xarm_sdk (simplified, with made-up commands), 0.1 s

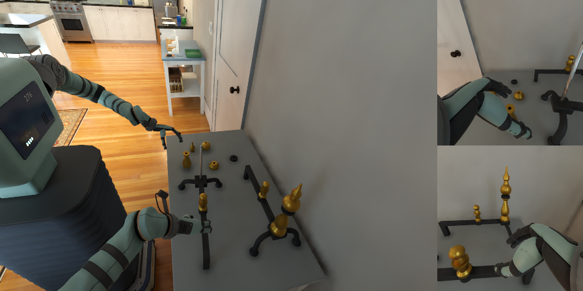R 494 -203 949, 32 56 -76, 86 -50 0, 44, tips 13 11 105, 18 67 106, 3 68 106. L 424 200 952, 32 -55 -77, -87 -50 0, 73, tips 13 3 105, 18 -82 106, 3 -82 106. Base. Camera 451 -534 1552, 20 74 -64, 98 -20 6
right.set_servo_cartesian([493.7, -202.7, 949.3, -179.7, -40.2, 59.7])
right.set_gripper_position(463)
right.move_thumb(12.6, 11.1, 104.5)
right.move_index(17.7, 67.3, 105.6)
right.move_middle(3.2, 67.9, 105.5)
left.set_servo_cartesian([424.1, 200.3, 951.9, -179.7, -39.8, -60.3])
left.set_gripper_position(766)
left.move_thumb(12.8, 3.5, 104.9)
left.move_index(17.8, -81.6, 105.6)
left.move_middle(3.3, -81.9, 105.6)
base.move(0.0, 0.0, 0.0)

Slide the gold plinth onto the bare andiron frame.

right.set_servo_cartesian([493.4, -199.1, 950.1, -179.8, -40.0, 59.7])
right.set_gripper_position(465)
right.move_thumb(12.8, 11.1, 104.6)
right.move_index(17.6, 67.4, 105.5)
left.set_servo_cartesian([423.8, 204.0, 951.2, -179.8, -39.9, -60.3])
left.set_gripper_position(764)
left.move_thumb(12.8, 3.8, 105.0)
left.move_index(17.7, -81.5, 105.6)
left.move_middle(3.4, -82.1, 105.6)
base.move(4.3, 37.9, -5.5)
